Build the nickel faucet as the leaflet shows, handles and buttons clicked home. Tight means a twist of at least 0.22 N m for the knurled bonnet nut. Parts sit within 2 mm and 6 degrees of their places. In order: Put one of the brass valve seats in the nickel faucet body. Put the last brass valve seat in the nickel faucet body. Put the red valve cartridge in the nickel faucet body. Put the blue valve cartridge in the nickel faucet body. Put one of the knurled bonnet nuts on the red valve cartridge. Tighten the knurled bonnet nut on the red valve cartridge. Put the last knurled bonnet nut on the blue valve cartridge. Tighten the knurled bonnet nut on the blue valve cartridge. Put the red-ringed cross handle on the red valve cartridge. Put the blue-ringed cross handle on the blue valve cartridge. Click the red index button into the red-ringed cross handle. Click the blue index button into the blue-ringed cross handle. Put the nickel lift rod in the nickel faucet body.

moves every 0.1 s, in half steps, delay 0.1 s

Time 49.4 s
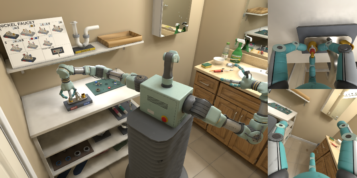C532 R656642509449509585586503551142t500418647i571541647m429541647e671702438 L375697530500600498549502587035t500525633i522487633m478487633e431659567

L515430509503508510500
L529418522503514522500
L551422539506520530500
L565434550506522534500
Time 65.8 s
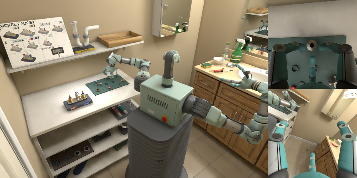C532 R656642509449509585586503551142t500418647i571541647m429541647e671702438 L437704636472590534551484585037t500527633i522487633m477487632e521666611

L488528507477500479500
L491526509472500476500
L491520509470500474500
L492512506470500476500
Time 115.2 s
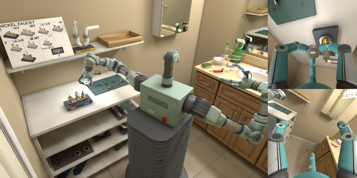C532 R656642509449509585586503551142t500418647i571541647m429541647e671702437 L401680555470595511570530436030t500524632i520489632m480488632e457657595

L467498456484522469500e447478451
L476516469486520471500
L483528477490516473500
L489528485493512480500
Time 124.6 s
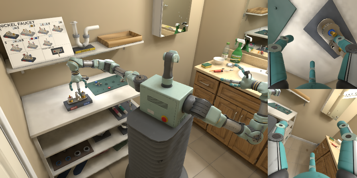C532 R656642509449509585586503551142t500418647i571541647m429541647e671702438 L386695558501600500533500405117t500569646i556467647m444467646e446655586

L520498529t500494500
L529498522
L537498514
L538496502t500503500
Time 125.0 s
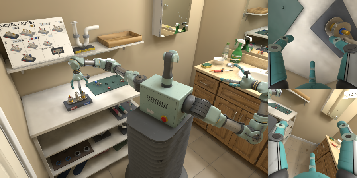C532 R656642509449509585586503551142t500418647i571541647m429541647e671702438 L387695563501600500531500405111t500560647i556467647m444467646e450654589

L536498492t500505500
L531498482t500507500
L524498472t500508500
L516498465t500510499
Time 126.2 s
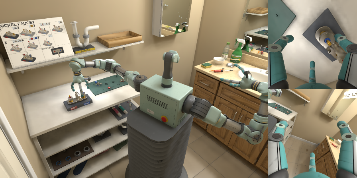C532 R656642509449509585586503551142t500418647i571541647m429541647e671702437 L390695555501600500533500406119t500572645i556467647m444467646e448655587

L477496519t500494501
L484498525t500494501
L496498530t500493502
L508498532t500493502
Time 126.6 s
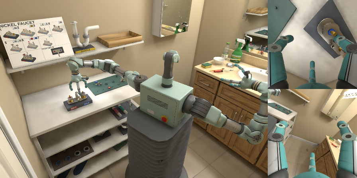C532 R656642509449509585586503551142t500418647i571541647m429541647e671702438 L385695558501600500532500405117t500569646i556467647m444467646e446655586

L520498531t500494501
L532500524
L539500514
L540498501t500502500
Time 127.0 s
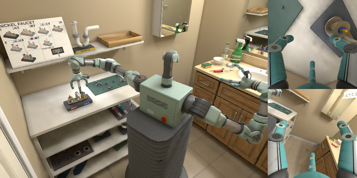C532 R656642509449509585586503551142t500418647i571541647m429541647e671702438 L387695564501600500531500405111t500560647i556467647m444467646e450654589

L536498492t500505500
L531498482t500506499
L524498472t500508499
L516498465t500510499
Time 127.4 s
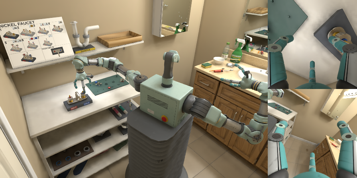C532 R656642509449509585586503551142t500418647i571541647m429541647e671702437 L393695565500600500532500405110t500558648i556467647m444467646e454654593

L503498460t500512499
L491498456t500514498
L477496459t500513498
L466496466t500509498
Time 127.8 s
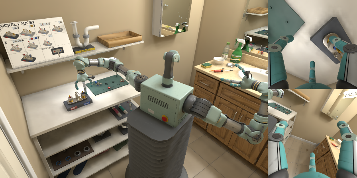C532 R657642509449509585586504551142t500418647i571541647m429541647e671702437 L397695560501600500534500406114t500564647i556467647m444467646e454654592

L463498480
L466498494t500497500
L468498504t500494501
L473496512t500494501
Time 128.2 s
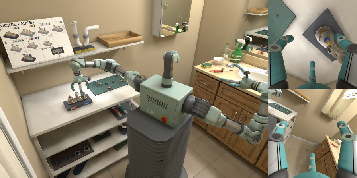C532 R656642509449509585586503551142t500418647i571541647m429541647e671702437 L391695555501600500533500406120t500573645i556467647m444467646e448655587

L477498517t500494501
L484498525t500493501
L496498530
L508498534t500494501
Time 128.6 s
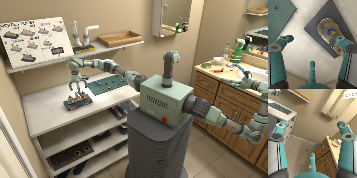C532 R656642509449509585586503551142t500418647i571541647m429541647e671702438 L385695558501600500532500405116t500568646i556467647m444467646e446655586

L520498531
L532498524t500496501
L539498514t500500501
L538498502t500502500
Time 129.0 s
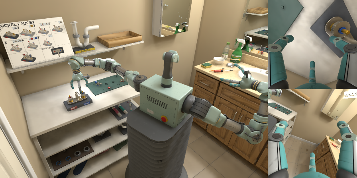C532 R656642509449509585586503551142t500418647i571541647m429541647e671702438 L386695563500600500531500405112t500561647i556467647m444467646e450654589

L533498490t500504500e519508517
L531498480t500506499
L524498472t500508499
L518498465t500511499
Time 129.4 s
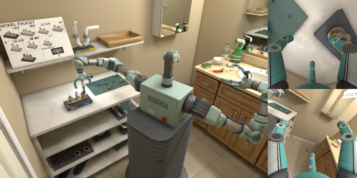C532 R656642509449509585586503551142t500418647i571541647m429541647e671702437 L393695565500600500532500405109t500558648i556467647m444467646e454655593

L503498460t500513498
L489498457500500500500t500514498
L478498461t500512498
L470496468
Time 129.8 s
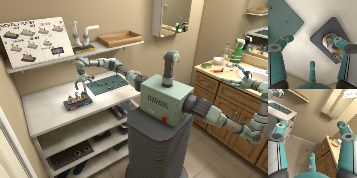C532 R657642509449509585586504551142t500418647i571541647m429541647e671702437 L397695560501600500534500406114t500564647i556467647m444467646e453655592

L480498475t500501500
L497498478t500495501
Lt500493501
L505496490
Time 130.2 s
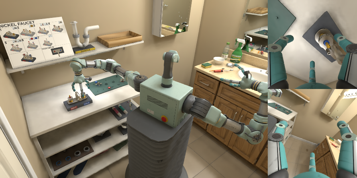C532 R656642509449509585586503551142t500418647i571541647m429541647e671702437 L392695554501600500533500406119t500571646i556467647m444467646e449656588

hold
hold
L498498498
hold
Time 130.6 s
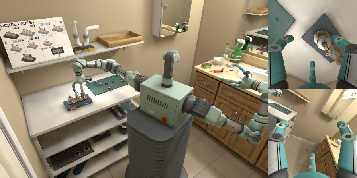C532 R656642509449509585586503551142t500418647i571541647m429541647e671702437 L393695553500600500533500406115t500566646i556467647m444467646e449656588

hold
L496498506
L493498512
L481498511
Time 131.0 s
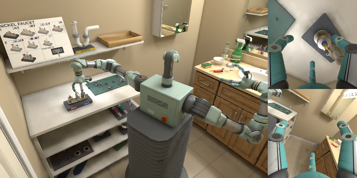C532 R656642509449509585586503551142t500418647i571541647m429541647e671702437 L393695553501600500533500406115t500566646i556467647m444467646e449656588

L472498504
L464498504t500496501
L467498512t500495501
L473498522t500494501
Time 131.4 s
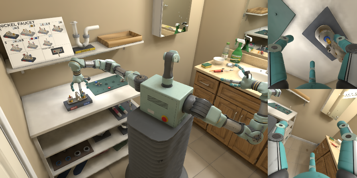C532 R656642509449509585586503551142t500418647i571541647m429541647e671702437 L389695555501600500533500406117t500569646i556467647m444467646e447656587

L484498529
L496498532t500496500
L508498534t500496500
L520498531
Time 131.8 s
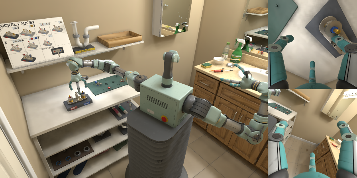C532 R656642509449509585586503551142t500418647i571541647m429541647e671702437 L385695559501600500533500405115t500566647i556467647m444467646e446655586

L530498524
L537496512
L540496501t500502500
L537498490t500503500
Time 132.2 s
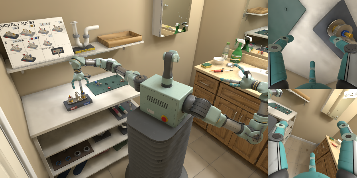C532 R656642509449509585586503551142t500418647i571541647m429541647e671702437 L389695565500600500532500405112t500561647i556467647m444467646e451655590

L533498480t500505500
L524498472t500507500
L516498465t500509499
L503496460t500510499
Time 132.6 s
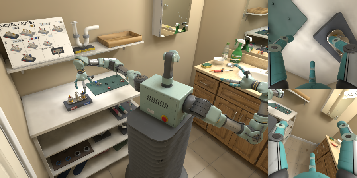C532 R656642509449509585586503551142t500418647i571541647m429541647e671702437 L395695564500600500533500405110t500559647i556467647m444467646e455655593

L491496458t500510499
L478496461t500510499
L470498466t500506499
L478498473
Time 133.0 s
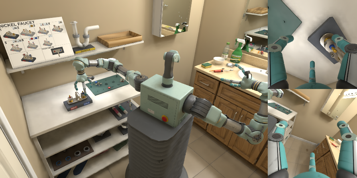C532 R657642509449509585586504551142t500418647i571541647m429541647e671702437 L396695558501600500534500406116t500568647i556467647m444467646e452655591

L493498480t500498500
L503496488t500495500
L503496492
Lt500496500
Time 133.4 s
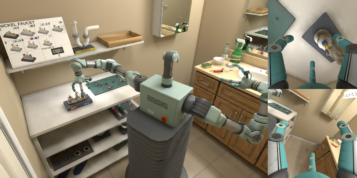C532 R656642509449509585586503551142t500418647i571541647m429541647e671702437 L393695553501600500533500406117t500569646i556467647m444467646e449656588

hold
hold
hold
hold
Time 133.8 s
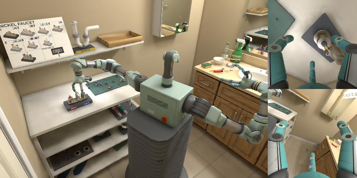C532 R656642509449509585586503551142t500418647i571541647m429541647e671702437 L393695553501600500533500406115t500565646i556467647m444467646e449656588

L502498494t500496501i497502500m504502500
L503498490i496503500m505503500
L503498486t500496500m505503500
L503498486i496502500m505503500
L505498486t500498500i496502500m505503500
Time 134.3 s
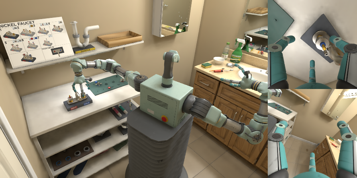C532 R656642509449509585586503551142t500418647i571541647m429541647e671702437 L393695552500600500533500406106t500561647i553469647m448470646e449656588

L505498486t500498500i496502500m505503500
L505498486t500497500i496503500m505503500
L503498486t500496500i496503500m505503500
L503498486t500496500i496503500m505503500
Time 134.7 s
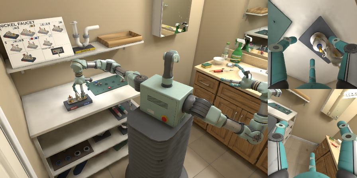C532 R656642509449509585586503551142t500418647i571541647m429541647e671702437 L394695549501600500533500406095t500558647i548472647m455474646e448656588

L503498486t500496500i496502500m505503500
L503498486t500496500i496502500m504503500
L503498486t500497500i496502500m504503499
L503500486t500496500i496502500m504502498
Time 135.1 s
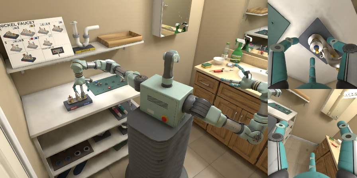C532 R656642509449509585586503551142t500418647i571541647m429541647e671702437 L395695547500600500533500406084t500553647i544475647m460477646e448656587

L505502486t500495500i496502500m505503495
L505504486t500495500i496502499m505503494
L503506486t500495500i496502498m504502494
L501506490t500495499i496502496m504502494
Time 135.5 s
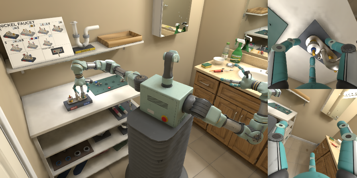C532 R656642509449509585586503551142t500418647i571541647m429541647e671702437 L396696545500600500533500406071t500547647i539478646m467481641e447656587

L500506494500498500500t500495497i495503494m504502494
L500506498500488500500t500495495i496503494m504502495
L500506498500478500500t500495494i496503494m504502497
L500506498500472500500t500495494i496502494m504502498
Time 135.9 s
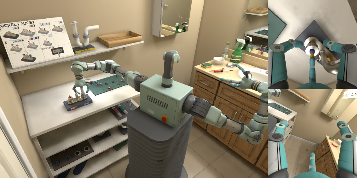C532 R656642509449509585586503551142t500418647i571541647m429541647e671702437 L396697544501600500537500407058t500540642i533481639m472484634e447657587

L500504498500470500500t500495494i496502494m504502499
L500504498500470500500t500496495i496502496m505503500
L500504498500470500500t500497496i496502498
L500504498500480500500t500497497i496502500m504503500
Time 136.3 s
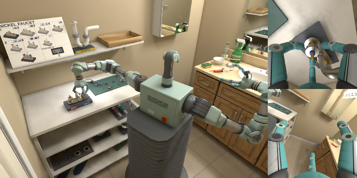C532 R656642509449509585586503551142t500418647i571541647m429541647e671702437 L396699544500600500554500416046t500534635i527484633m477486633e448656587

Lt500496498i496502500m504503500
Lt500496499i496503500m504503500
Lt500496500i495503500m500499500
Li496503500m499499500
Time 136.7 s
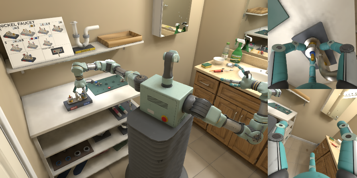C532 R656642509449509585586503551142t500418647i571541647m429541647e671702437 L396699544500600500559500419037t500530633i523487633m480489633e448656587

Lt500494500i500500499
hold
L500498496502504500500t500500499i499501499m501501499
L500498496502532500500t500493495i487508493m513507492
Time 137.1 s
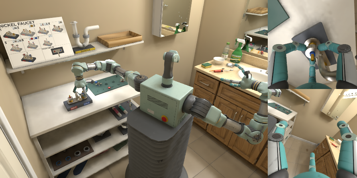C532 R656642509449509585586503551142t500418647i571541647m429541647e671702437 L396699544501600500559500419035t500525633i522487633m478488633e448656587

L500498498500564500500t500485491i477513484m522513484
L500496496500586500500t500481489i474515479m525514480
L500496496500588500500t500480488i474517477m527514477
L498496496500562500500t500479487m529513476
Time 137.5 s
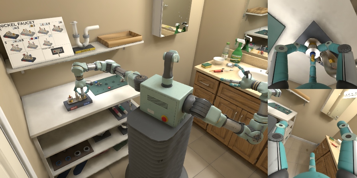C532 R656642509449509585586503551142t500418647i571541647m429541647e671702437 L396700544501600500524500403031t500524632i518487632m479491632e448657587

hold
Li476519477
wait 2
Lt500489494i486511490m518507490
Lt500500499i499500500m501500500
Lt500502500i501499500m499499500
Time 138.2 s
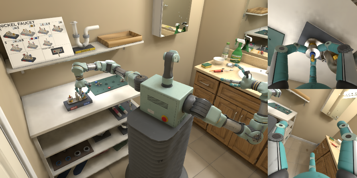C532 R656642509449509585586503551142t500418647i571541647m429541647e671702437 L397699544501600499504499400030t500524632i518486632m478491632e448657587

Lt500503500i502499500m498499500
Lt500504500i502499500m497498500
Lt500506501i505499500m496496500
Lt500506501i507500500m497496500
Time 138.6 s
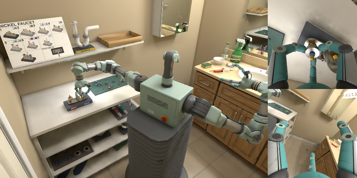C532 R656642509449509585586503551142t500418647i571541647m429541647e671702437 L396699544501600500504500400036t500526632i520484633m476490632e448657587

Lt500505501i505501500
Lt500504500m500498500
hold
Lt500503500m500499500
hold
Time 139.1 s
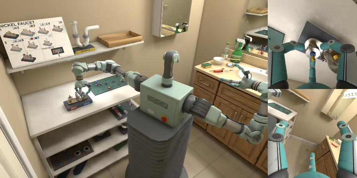C532 R656642509449509585586503551142t500418647i571541647m429541647e671702437 L396700545501600500504500400046t500532633i526484633m474485633e448657587

hold
L498494494500468500500
L498494494500436500500
L500496496502412500500t500499500
L502498498502414500500t500497500
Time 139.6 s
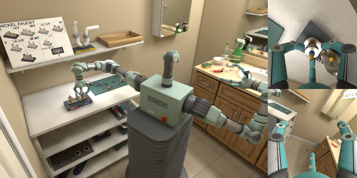C532 R656642509449509585586503551142t500418647i571541647m429541647e671702437 L396699544500600500529500404047t500534633i526484633m474485633e448657587

L502498498500440500500
L500498498
hold
hold
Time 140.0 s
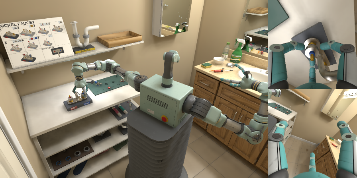C532 R656642509449509585586503551142t500418647i571541647m429541647e671702437 L396699544500600500559500419045t500531633i526484633m474485633e448656587

hold
Lt500497500i496502500m504502500
Li496503500
Li496503500m504502500
L500498498t500494500i496503500m504502500
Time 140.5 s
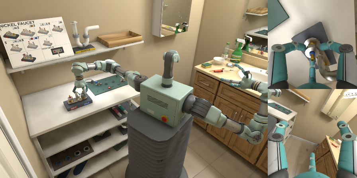C532 R656642509449509585586503551142t500418647i571541647m429541647e671702437 L396699544500600500559500419040t500529633i524486633m476486633e448656587

Li495503500m504502500
Li500500499m504503500
Lt500501500i498501499m501501500
Lt500492495i487508492m512507492
Lt500485490i478513484m520511484
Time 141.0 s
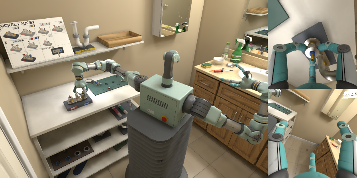C532 R656642509449509585586503551142t500418647i571541647m429541647e671702437 L396699544500600500559500419033t500525633i522487633m480488633e448656587

Lt500485490i478513483m520512484
L500496498500504500500t500484490i478513483m521512484
L500496498500532500500t500482489i475514480m523513481
L500496498502564500500t500480487i474516477m526514478
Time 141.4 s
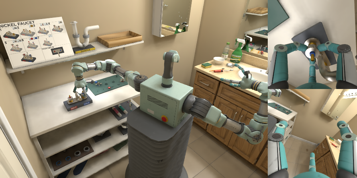C532 R656642509449509585586503551142t500418647i571541647m429541647e671702437 L396699544500600500558500419030t500524632i520488632m481489632e448656587

L498496496502586500500t500482489i477515481m524512481
L498496496502586500500t500480487i475517478m527513478
L498496496500560500500t500480486i474518476m528513476
L498496496500530500500i475518476
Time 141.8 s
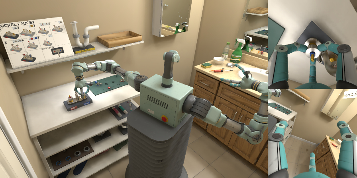C532 R656642509449509585586503551142t500418647i571541647m429541647e671702437 L396699544501600500517500402030t500524632i519487632m479490632e448657587

hold
hold
hold
Lt500489494i486511490m517507490
Lt500501500i499500500m501500500
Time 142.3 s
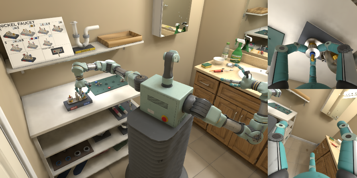C532 R656642509449509585586503551142t500418647i571541647m429541647e671702437 L396699544501600500505500400030t500523632i518487632m479490632e448657587

Lt500502500i501499500m499500500
Lt500503500i502499500m498499500
Lt500503500i502499500m497498500
Lt500506500i505498499m495496499
